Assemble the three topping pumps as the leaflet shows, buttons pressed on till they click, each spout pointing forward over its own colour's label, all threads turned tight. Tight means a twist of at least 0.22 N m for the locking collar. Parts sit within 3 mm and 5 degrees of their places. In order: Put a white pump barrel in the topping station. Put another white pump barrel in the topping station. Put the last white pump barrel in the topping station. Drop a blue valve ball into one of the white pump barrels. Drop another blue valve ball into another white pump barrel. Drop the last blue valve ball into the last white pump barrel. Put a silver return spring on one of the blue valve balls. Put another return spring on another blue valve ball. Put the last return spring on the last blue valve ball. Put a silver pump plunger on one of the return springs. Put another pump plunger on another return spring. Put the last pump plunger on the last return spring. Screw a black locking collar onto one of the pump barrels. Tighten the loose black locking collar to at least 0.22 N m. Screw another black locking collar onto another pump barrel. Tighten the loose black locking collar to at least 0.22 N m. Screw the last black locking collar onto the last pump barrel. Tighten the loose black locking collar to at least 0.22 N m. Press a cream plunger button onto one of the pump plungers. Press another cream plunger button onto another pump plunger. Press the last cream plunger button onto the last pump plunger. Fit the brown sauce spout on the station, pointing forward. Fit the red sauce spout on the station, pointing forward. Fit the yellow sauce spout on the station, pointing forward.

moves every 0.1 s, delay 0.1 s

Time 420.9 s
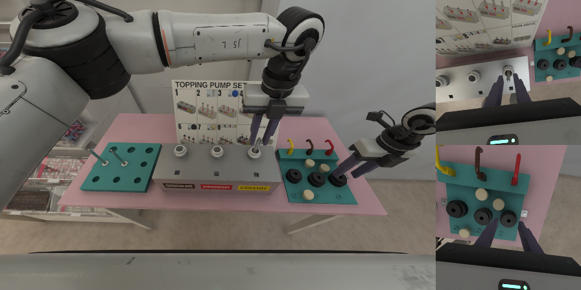C552 R616620310500600500600500496056e638534240 L532583320500600500600500496028e459517301 E500552

L474480501
L460493502
L451503503
L447508503e449501501
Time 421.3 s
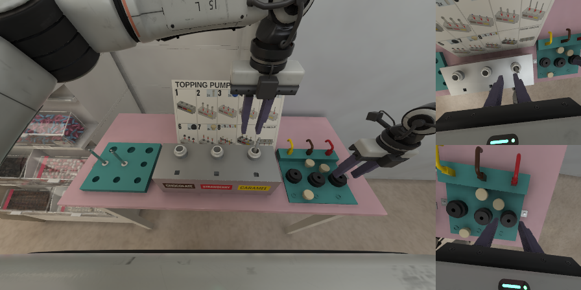C552 R616620310500600500600500496056e638534240 L521574321501600500600499496028e449512301 E500552

L446510503
L446510503
L447510503
L447510502
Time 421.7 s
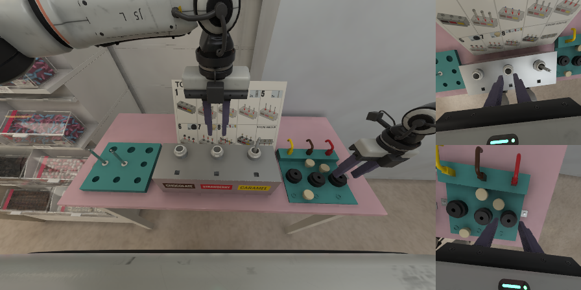C552 R616620310500600500600500496056e638534240 L498577322501600501600499496028e425513300 E500552

L447510502
L447509503
L447509503e461505480
L447510503
